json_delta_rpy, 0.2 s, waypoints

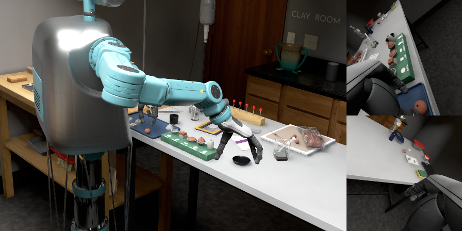R 323 -504 222, 0 1 -100, 91 -42 0, 96, tips 15 -12 123, 21 106 124, 4 106 125. L 324 224 64, 0 0 -100, -61 80 0, 21, tips 15 -22 124, 16 -72 126, 6 -43 74. Base. Camera -394 -1588 829, 39 85 -35, 91 -41 4

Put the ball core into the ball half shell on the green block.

{"right": {"position": {"x": 0.2, "y": -0.2, "z": -0.3}}, "left": {"position": {"x": 0.9, "y": 0.3, "z": -0.8}, "rotation": {"roll": 0.1, "pitch": -0.2, "yaw": -3.9}, "grip": 0.22, "thumb": {"thumb_x": 0.1, "thumb_y": 0.3, "thumb_z": 0.0}, "index": {"index_x": -0.1, "index_y": -0.1, "index_z": 0.0}, "middle": {"middle_x": -0.1, "middle_y": -0.1, "middle_z": -0.5}}, "base": {"forward": 0.1, "left": 0.1, "turn_left": 0.0}}
